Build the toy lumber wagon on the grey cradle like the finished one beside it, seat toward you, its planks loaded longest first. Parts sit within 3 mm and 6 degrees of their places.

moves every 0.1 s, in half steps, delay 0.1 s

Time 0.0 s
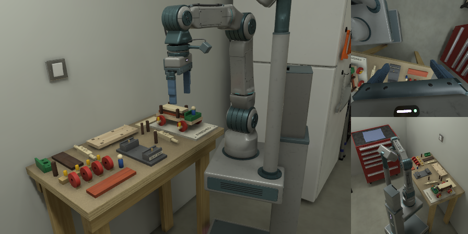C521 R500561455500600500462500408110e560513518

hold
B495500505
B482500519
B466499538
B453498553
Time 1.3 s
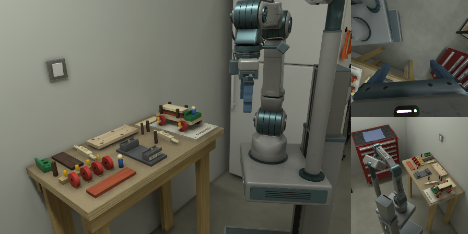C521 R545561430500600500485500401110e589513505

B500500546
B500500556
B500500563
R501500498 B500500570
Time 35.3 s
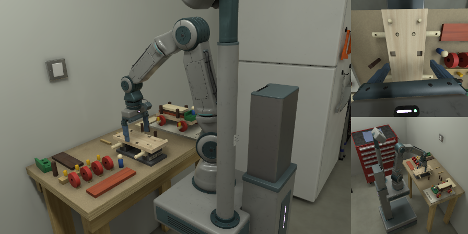C521 R450618519500600500448500415110e512514475

R455484458500432500500
R453498457500430500500
R451508455500430500500
R454514455498432499500
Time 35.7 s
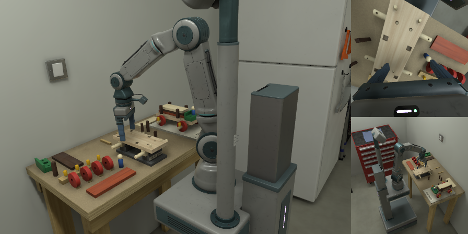C521 R441615511500600501494501400110e509515475

R454520455498430499500
R453524457499430502500
R454528455499430502500e458512493
R457530458500436500500
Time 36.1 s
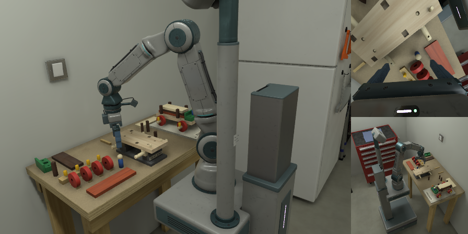C521 R431620501500600500542500409110e501517474

R461528463500442500500
R471524472500456500500
R483518483499470502500
R489510491500484503500
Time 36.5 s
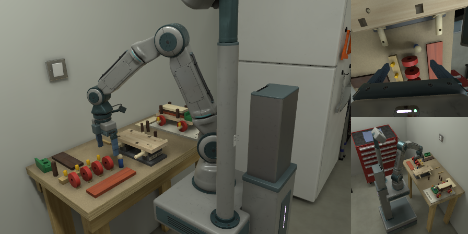C521 R424625494500600500573500431110e495519474

hold
R500502500
hold
hold
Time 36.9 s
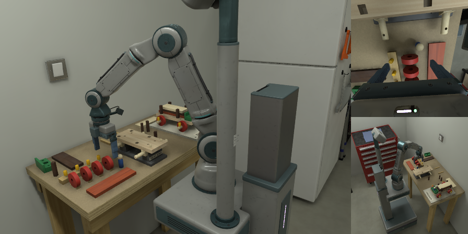C521 R423626494499600500576501435110e494519474

R500498500500500500462
hold
hold
hold
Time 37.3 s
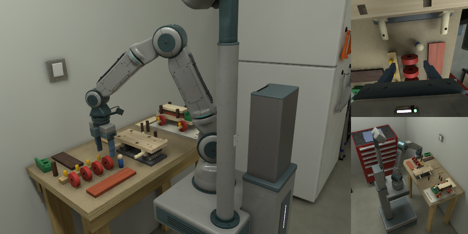C521 R423626494499600500576501435072e494519474

R500506500
R500514500
R500524500
R500534500
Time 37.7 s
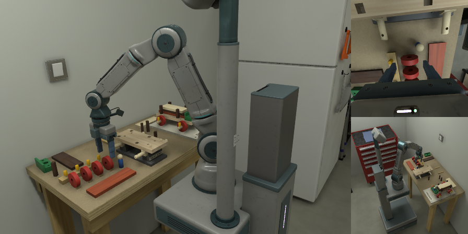C521 R423629494499600500576501435072e493520474

R501538498
R500540500
R500532500
R500524500
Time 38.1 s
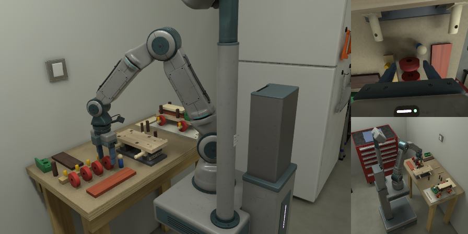C521 R423636494499600500576501435072e488522475

R500514500
hold
R502502501
hold
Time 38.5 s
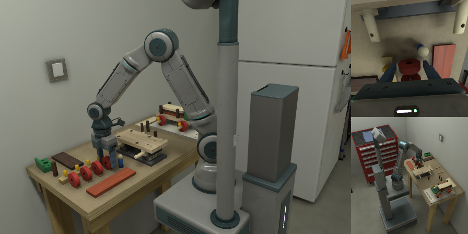C521 R423638494499600500576501435072e487522475

hold
R500500500500500500460
R500500500500500500460
R500500500500500500460
R500500500500500500490
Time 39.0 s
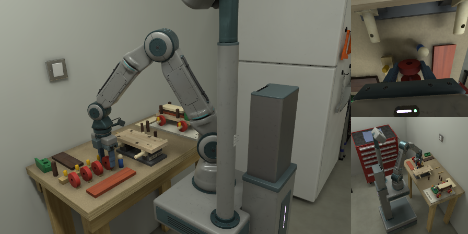C521 R423638494499600500576501435056e487522475

R500492500500500500490
R500480500500500500490
R500460506
R500440516
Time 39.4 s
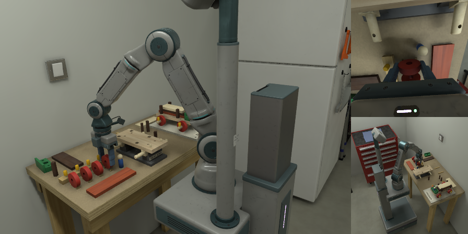C521 R423634494499600500576501435056e490521475

R497438534
R494454556
R491488572
R491520577
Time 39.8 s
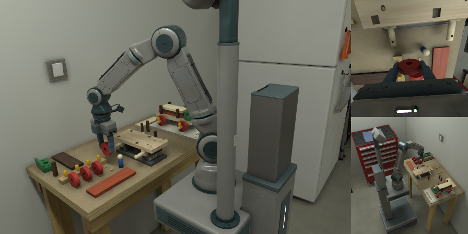C521 R422625504499600500576501435056e492520477

R493536563
R496536539500498500500
R498524514
hold
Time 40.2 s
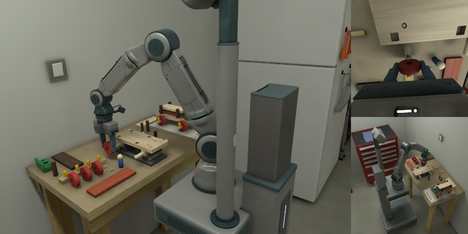C521 R421632513500600500576500435056e487523482

R500502500
hold
hold
R502500501
R505500504
